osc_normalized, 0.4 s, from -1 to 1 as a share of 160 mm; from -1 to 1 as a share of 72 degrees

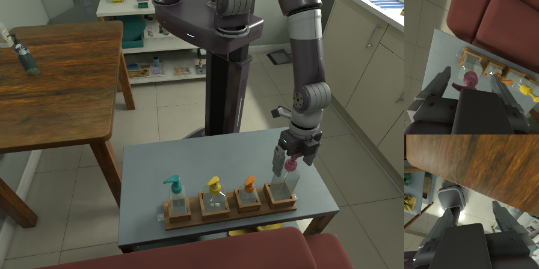R 345 -405 370, 0 0 -100, 0 -100 0, 94. L 272 639 203, 5 11 -99, 93 -36 1, 94. Camera 765 790 789, -48 -51 -72, -73 68 0

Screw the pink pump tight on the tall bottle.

[0.000, 0.000, 0.000, 0.000, 0.000, 0.000, -1.00, -0.001, 0.001, 0.001, -0.068, 0.003, 0.450, -1.00]
